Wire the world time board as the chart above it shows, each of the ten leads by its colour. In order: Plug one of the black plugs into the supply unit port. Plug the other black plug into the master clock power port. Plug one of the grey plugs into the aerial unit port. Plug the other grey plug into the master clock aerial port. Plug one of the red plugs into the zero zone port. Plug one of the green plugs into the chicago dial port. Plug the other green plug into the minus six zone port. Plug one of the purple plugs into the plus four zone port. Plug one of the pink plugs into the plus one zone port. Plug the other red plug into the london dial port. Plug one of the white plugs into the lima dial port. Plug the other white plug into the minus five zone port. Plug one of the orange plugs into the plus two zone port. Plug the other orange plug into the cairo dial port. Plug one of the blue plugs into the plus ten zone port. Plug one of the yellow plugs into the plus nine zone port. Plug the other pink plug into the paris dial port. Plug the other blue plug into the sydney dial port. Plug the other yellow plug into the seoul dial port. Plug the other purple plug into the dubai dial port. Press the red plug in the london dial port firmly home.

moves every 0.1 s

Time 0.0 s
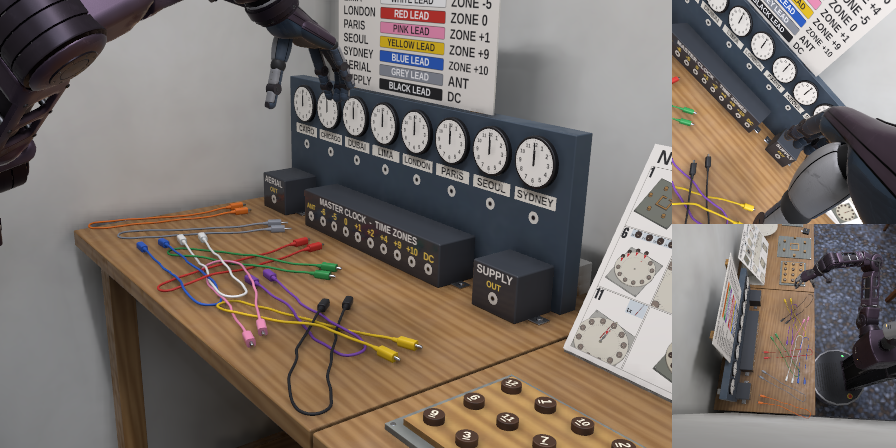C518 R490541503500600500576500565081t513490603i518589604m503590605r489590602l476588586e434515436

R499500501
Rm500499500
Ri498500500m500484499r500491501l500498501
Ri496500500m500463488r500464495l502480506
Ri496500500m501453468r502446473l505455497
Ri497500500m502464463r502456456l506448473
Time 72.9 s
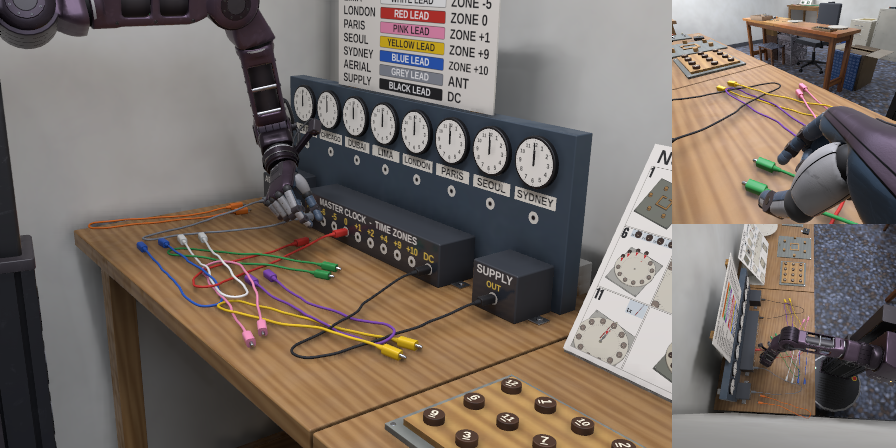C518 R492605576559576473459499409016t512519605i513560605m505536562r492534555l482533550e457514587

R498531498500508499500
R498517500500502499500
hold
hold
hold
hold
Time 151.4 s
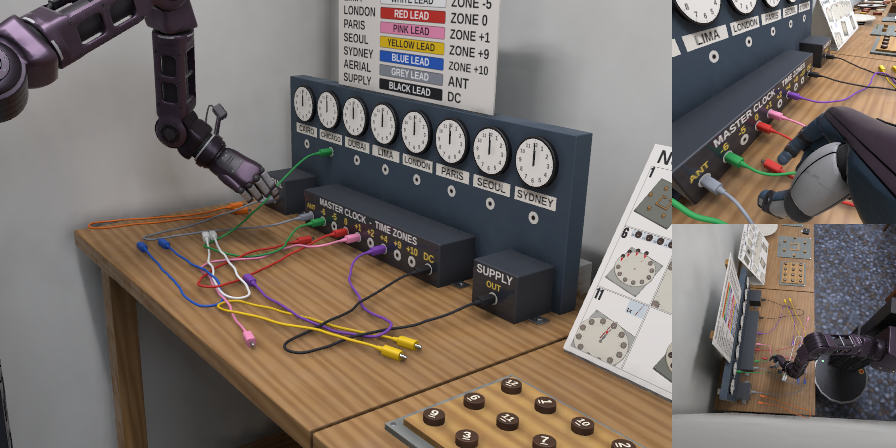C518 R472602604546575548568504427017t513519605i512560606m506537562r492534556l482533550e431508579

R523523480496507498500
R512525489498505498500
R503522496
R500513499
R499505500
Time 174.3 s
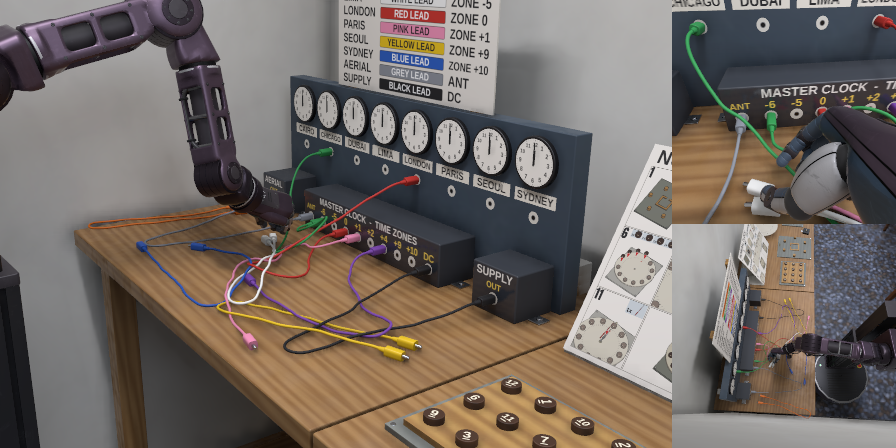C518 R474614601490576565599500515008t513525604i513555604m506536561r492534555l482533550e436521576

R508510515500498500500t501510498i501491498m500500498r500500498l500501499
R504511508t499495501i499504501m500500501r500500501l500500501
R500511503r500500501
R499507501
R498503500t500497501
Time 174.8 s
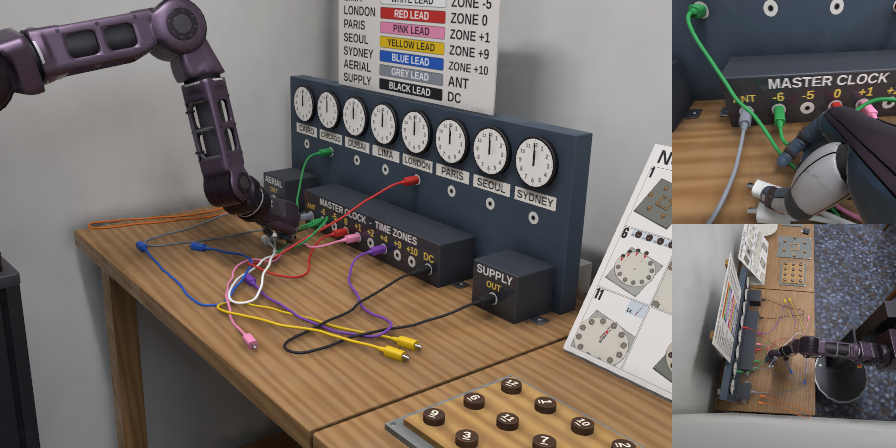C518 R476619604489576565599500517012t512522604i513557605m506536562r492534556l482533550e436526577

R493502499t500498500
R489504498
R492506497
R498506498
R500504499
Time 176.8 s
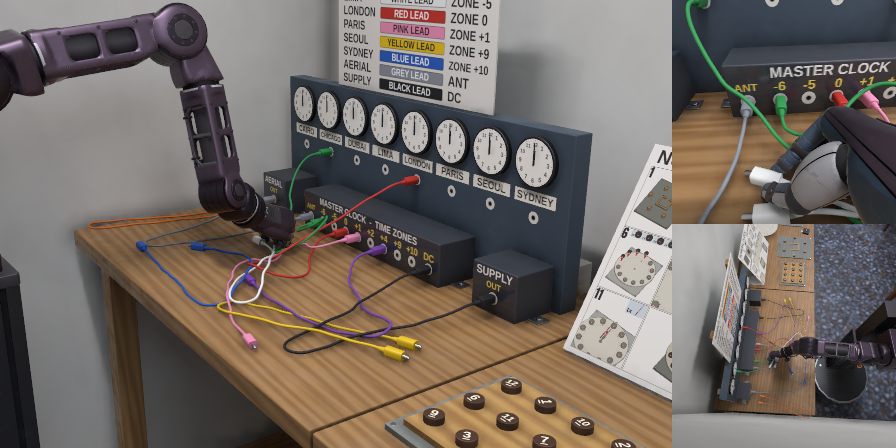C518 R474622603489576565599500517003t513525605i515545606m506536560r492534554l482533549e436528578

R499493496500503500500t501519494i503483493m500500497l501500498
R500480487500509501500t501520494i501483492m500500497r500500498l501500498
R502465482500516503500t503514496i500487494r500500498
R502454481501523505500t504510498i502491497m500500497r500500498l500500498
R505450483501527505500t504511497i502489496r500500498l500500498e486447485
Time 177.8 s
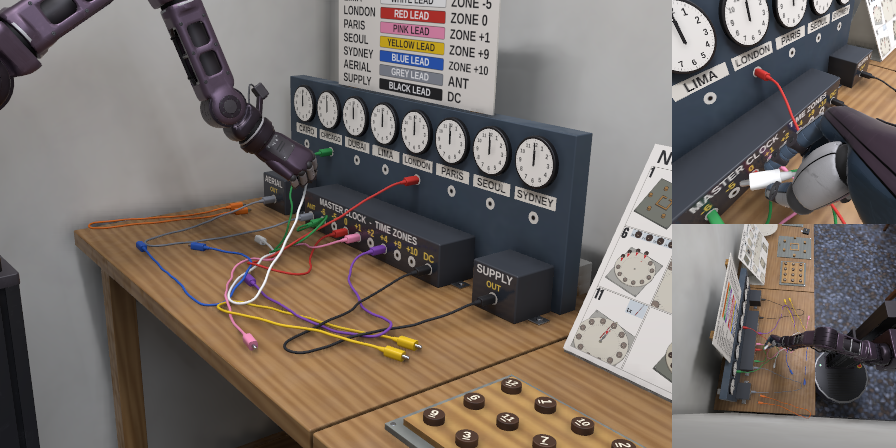C518 R489590590526573563584515448001t510527604i521544606m506537553r492534548l482533544e426498572

R546494509504527504500t506517494r500501499
R539501518504524503500t509517495
R533504521503521502500
R528505520502516501500
R523503516502510500500t507518494r499501499l500501499
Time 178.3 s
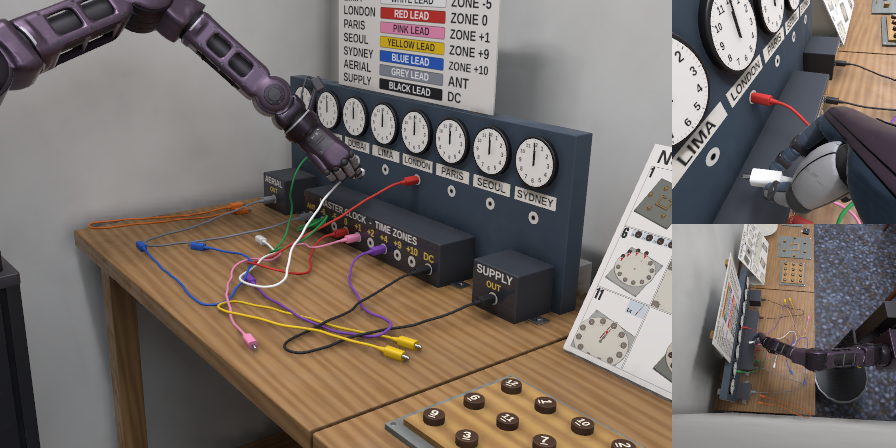C518 R510590598545572553557523421003t511526605i516546606m506538553r492535548l482534543e422515589

R514501508
R505499502
Rt505516495i501484493
Rt504511497i499489496
R498499500500500500500t504510498i501491497l500500501
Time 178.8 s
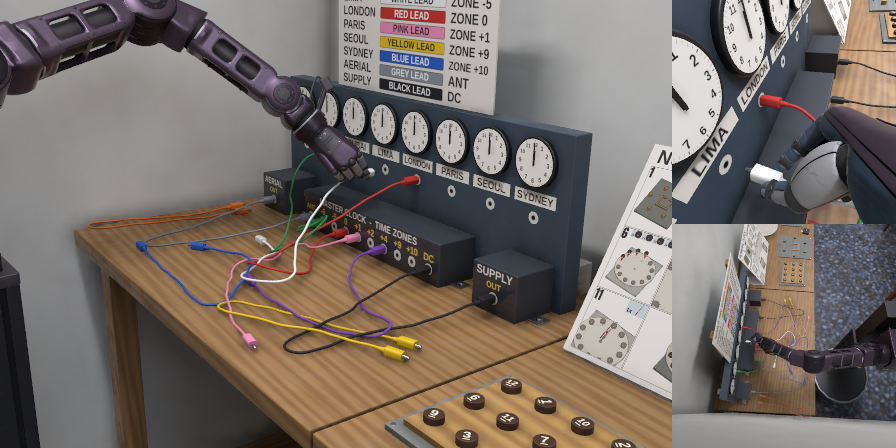C518 R514591600547571552554524419003t515526605i513547606m506538553r491536547l482535543e422520591

Rt502510497m500500501r500500501
R499499499t500510497i502489496
hold
hold
hold
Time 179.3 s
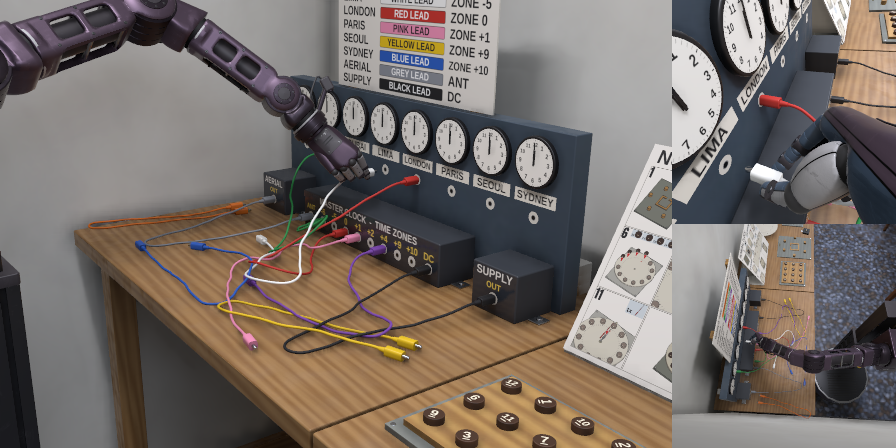C518 R514591600547571552554524419004t514526605i514547606m506538554r491536548l481535543e423520591

hold
R502499502499497501500
R506498503499494502500t499509498i501490497m500500501r500500501l501499501
R508498503499493503500
R507499503498494503500
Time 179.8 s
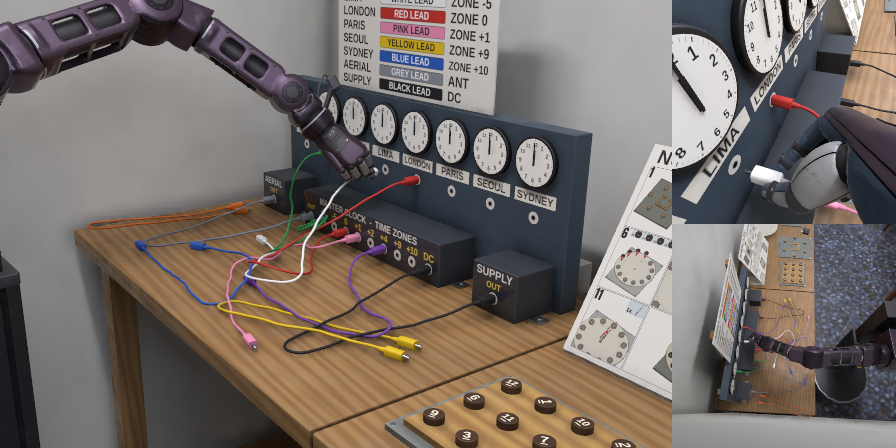C518 R517591602540574554559525423004t512526605i513547606m506538555r491536549l482534544e426520588

R506499504499496501500
R504499504
R503499504
R503499503
R501499502
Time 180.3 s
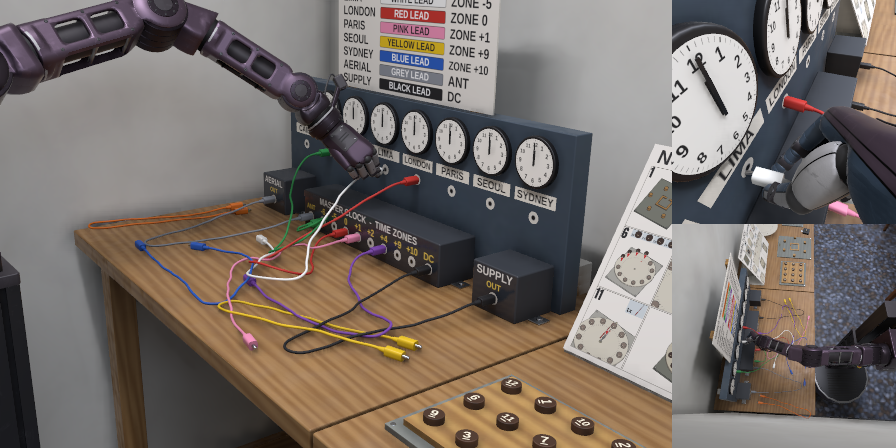C518 R519591603539574555560524424004t511526605i513546606m506538555r491536549l482534544e428522587

Rt502510497
Rt503511497i502488495
Rt503512497i503487495m500500499r500500499l500501499
Rt503513496i503485494
R498499500t503516495i503484493m500500498
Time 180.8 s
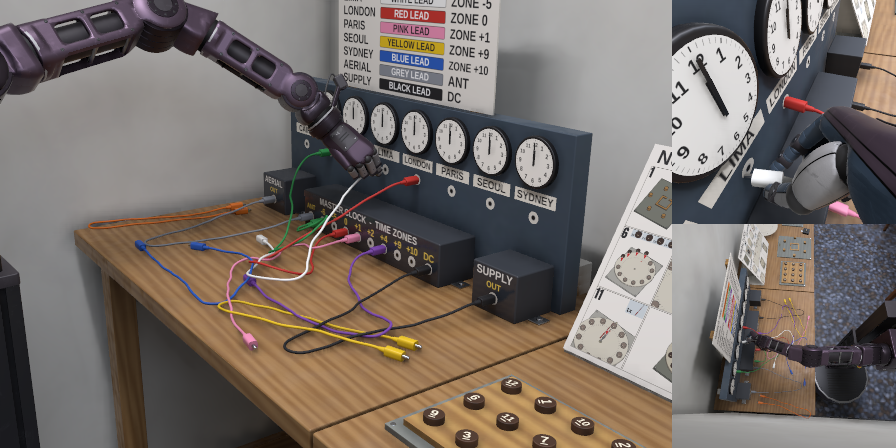C518 R519591603539574555560524424003t511526605i515546606m506538554r491536548l482535544e428522587

R495499497t504516495i501483493r500500499l500500499
R495499495t504514496i500486494
R498499494t504510498i499490497
R502498496t504508498i500491497m500500501l501500501
R503499499m500500502r500500501
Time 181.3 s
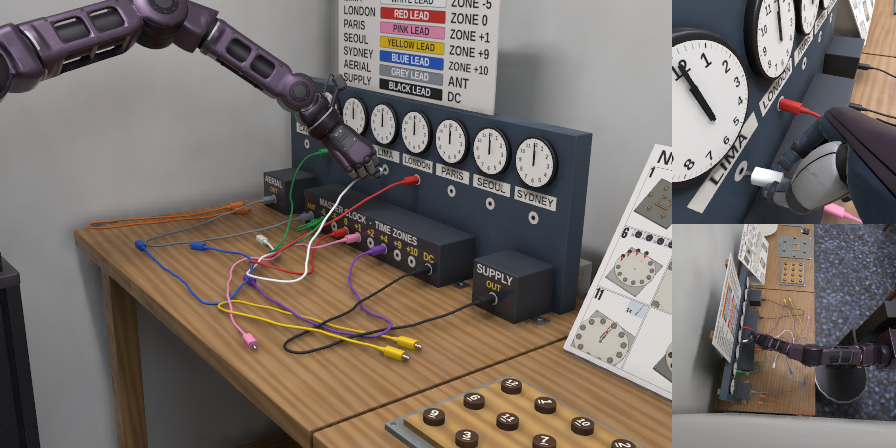C518 R519591602539574555560524424004t512525605i514546606m506538553r491536547l482535543e428521586

R503499502
R503499503t501511497i501493497r500500501l500499501
R502499503
Rt502513497r500500501
Rt503514497i502492497
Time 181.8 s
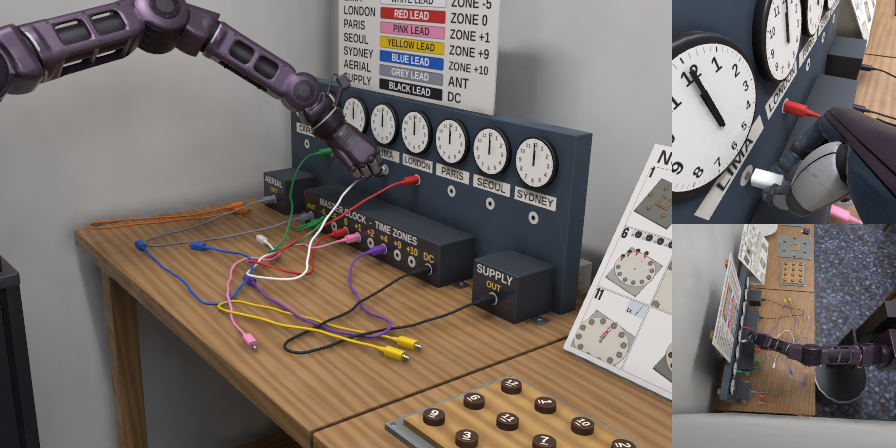C518 R520591602539574555560524424004t511524605i514544606m506538555r491536549l482534544e429523586

Rt503516496i502491496m500500499r500500499l500501499
Rt503517495i502489495
Rt503518495i501488495r500501498
Rt503519494i502486494m500500499
Ri502487494
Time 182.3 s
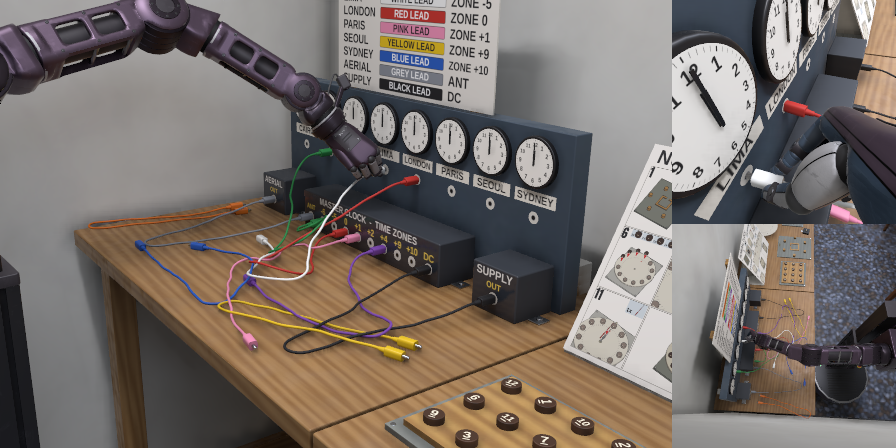C518 R520591602539574555560524424002t512525605i514543605m506538553r492536547l481535543e429523586

Ri502488494l500500499
Rt503519494i500488494
R497499504t505526490i498480489
R496499504t506522492i503479490
R498498504t506521492
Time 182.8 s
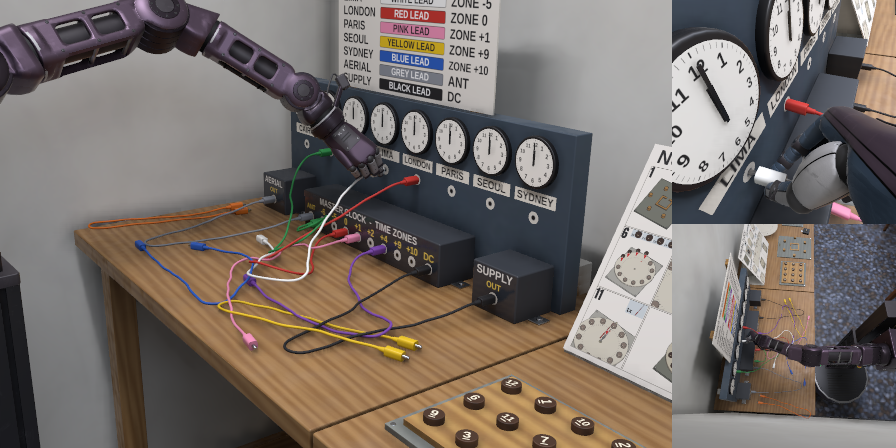C518 R520590603539574555560524424002t511528605i514546606m506538553r492536547l481535543e428523586

R500498504t506523491i504475487
R502499505t506525489i505472485
R503499506
hold
R502500505
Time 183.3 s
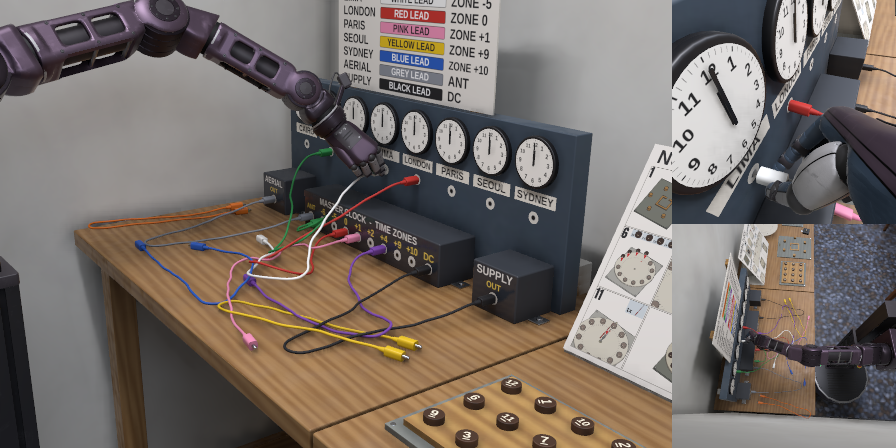C518 R521590604539574554560524424002t510528604i514547606m506538553r492536547l481535543e429524586

Ri505473486
hold
hold
R501499507
R502498509
R503498510
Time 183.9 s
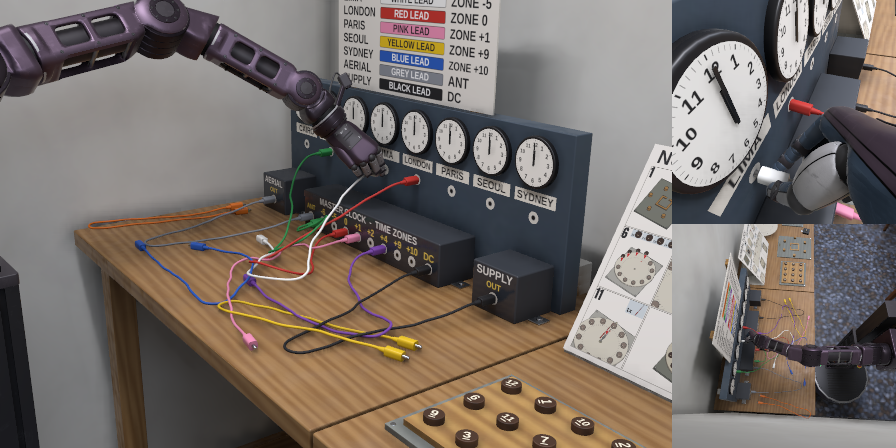C518 R521590604539575554560524424001t509528604i513547606m506538553r492536547l481535543e429525586

R504497511500499499500t509524490
R504498511
Rt507525489
hold
hold
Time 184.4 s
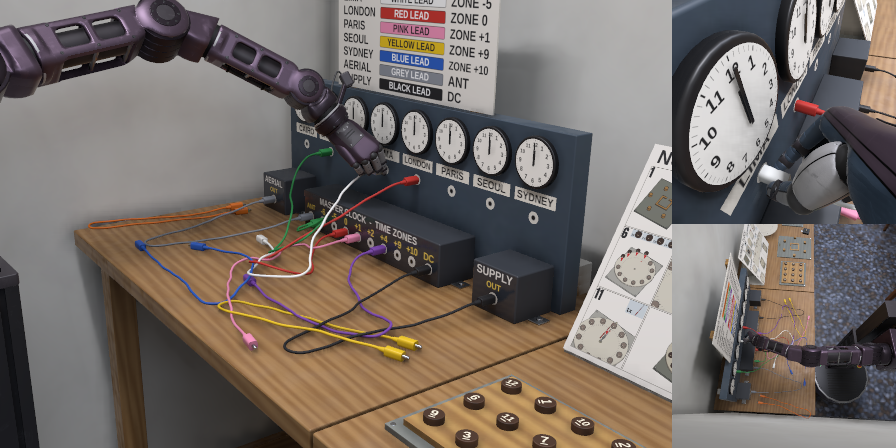C518 R522590606539575554560524424001t510529604i513548607m506538553r492536547l481535543e429527586

hold
hold
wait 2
R500499502t503513496i503484494
R498499498500500500500t501500500i500499500
R498498498t500498500i500502500
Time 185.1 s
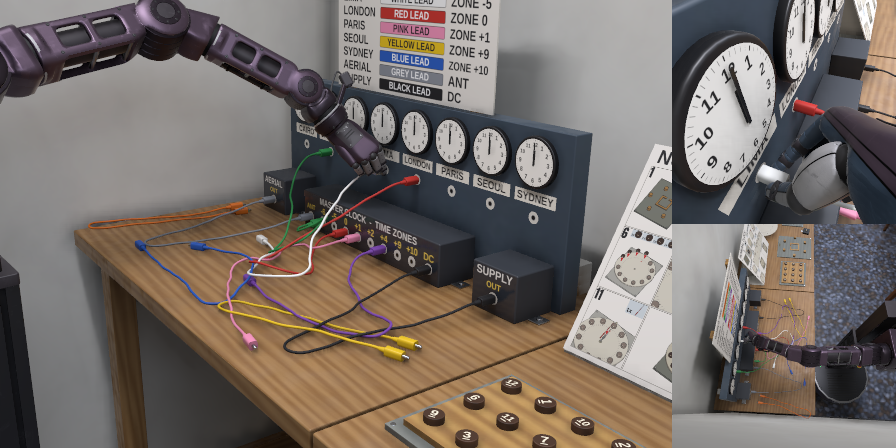C518 R521590605539575554560524423004t510527604i513549607m506538553r492536547l481535543e429526587

R498496499t499497500i499504500
R494489496t500491499i499511498m500500502r500500501l500500501
R488482491t502489500i500513498m500499504r500498505l501498504
R479479485t503494500i500509498m500499503r500499503l501499503
R471481481i500502500m500499506r500498505l501499505
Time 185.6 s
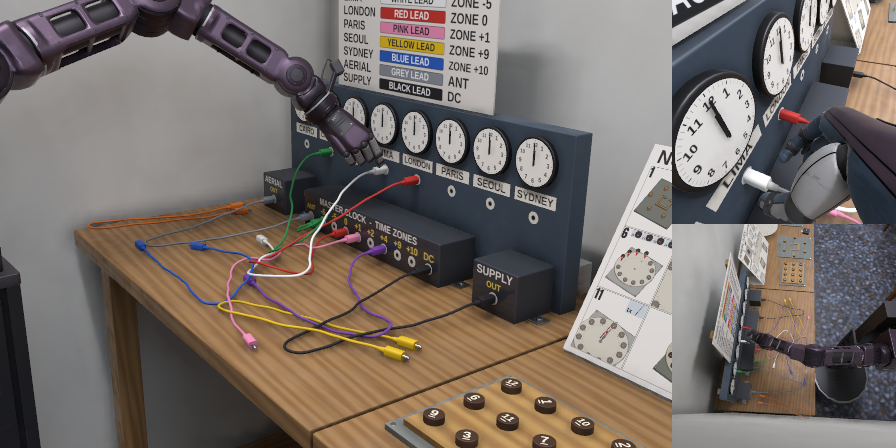C518 R516583601539575554560524424019t512518604i513562605m506537556r492535551l482534546e426516587

R468486480t501501500m500500505r500499504
R471491482m500500505r500499504l500499503
R482495489499500500500i500499500l500500501
R492498495i500499500l500500501
Rr500500501
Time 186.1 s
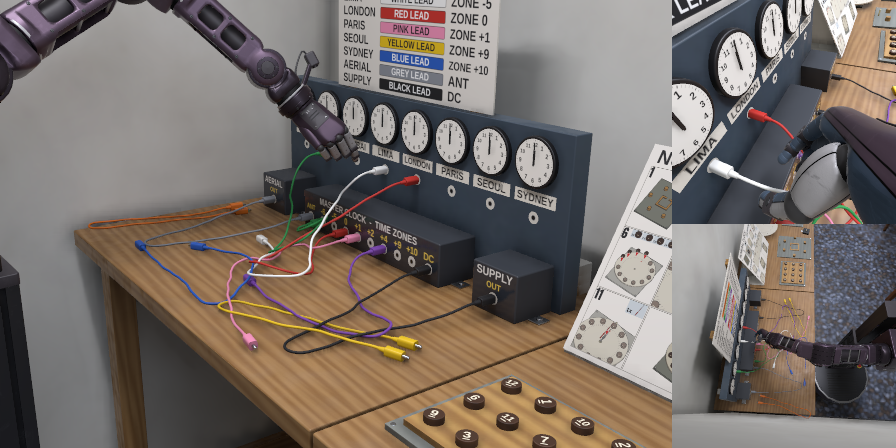C518 R507580595539575553560523423017t512518604i513560605m506536562r492534555l482533549e420503584

hold
hold
B502498496
B509492482
B517484464
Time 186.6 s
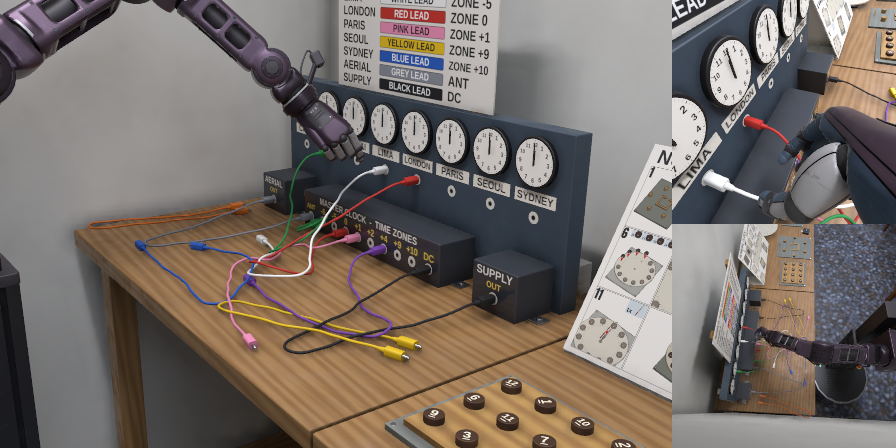C518 R510579591541575552557523421017t512518604i513560605m506536562r492534556l482533550e422503585

B524477449
B528473442
B528472441
B525476447
B519483461
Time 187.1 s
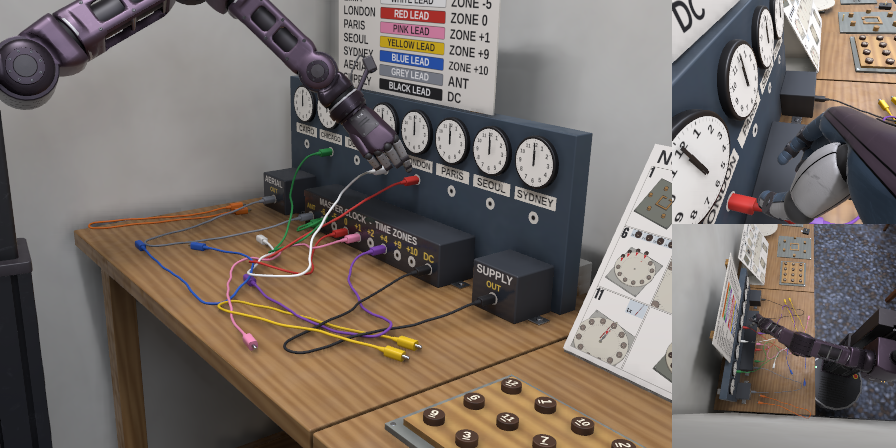C518 R530581577551575542540523411017t512518604i513560605m506536562r492534556l482533550e442503588

B510491479
hold
hold
hold
hold
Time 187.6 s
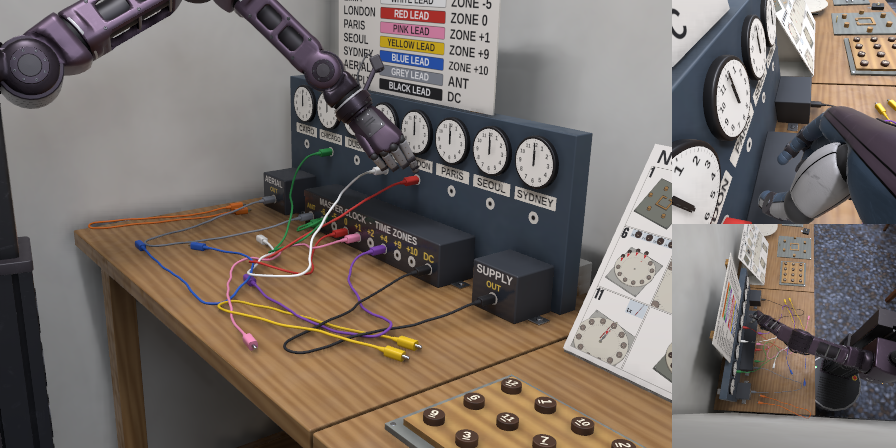C518 R532580574552575541538523410017t512518604i513560605m506536562r492534556l482533550e446503587

hold
hold
hold
R496500500500499500500
R486503503499491499500
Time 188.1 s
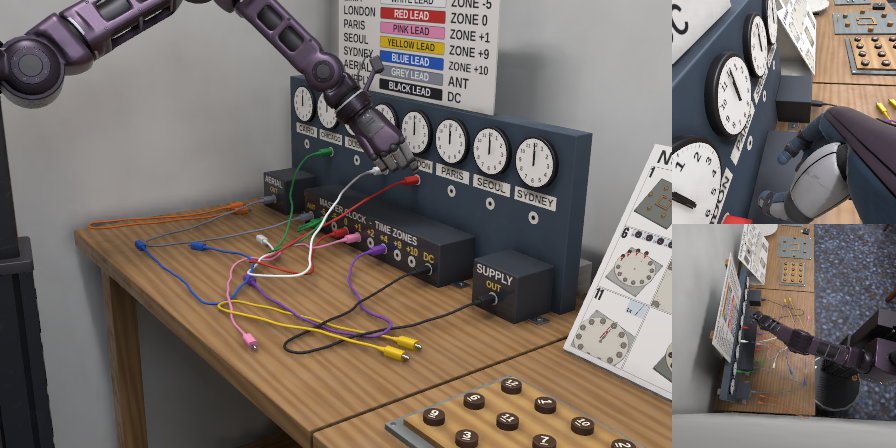C518 R531580575551575542539523411017t512518604i513560605m506536562r492534556l482533550e446503587

R474506507498483499500
R465510509497477498500
R461513510496473498500
R460515511497471497500
R460515512497471497500
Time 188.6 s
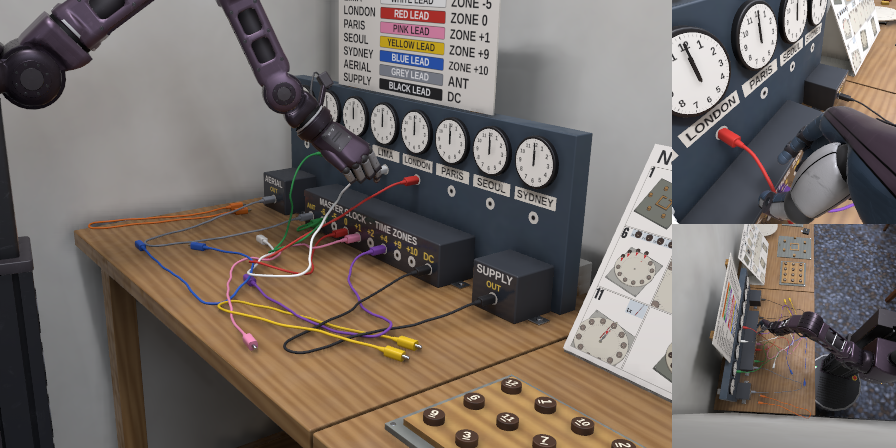C518 R515586579534576555571517432017t512518604i513560605m506536562r492534556l482533550e446493571

R460515512498472497500
R460515513498472497500
R461515512498472497500e509508475
R461515512499471497500
R460515512500471496500
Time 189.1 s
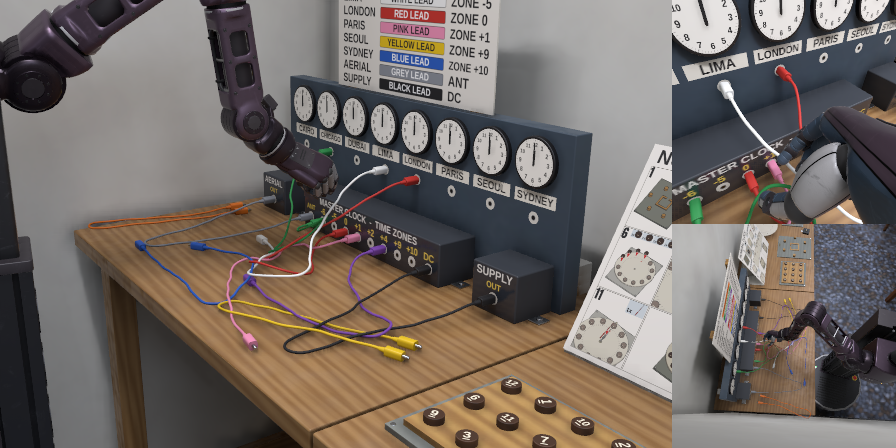C518 R492595586506577563598509480017t512518604i513560605m506536562r492534556l482533550e450496558

R460515513500471496500
R460516513500472496500
R462517513500472496500
R465522511500472496500
R470526510501474497500
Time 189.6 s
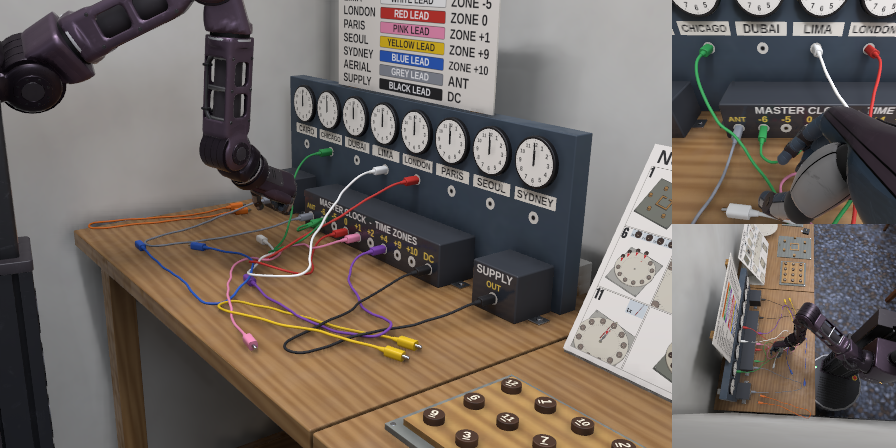C518 R472604592481578560596501529017t512518604i513560605m506536562r492534556l482533550e456505557

R482528507501482498500e513530508
R492526503500491499500e511528508
R498516501
R499506500
hold
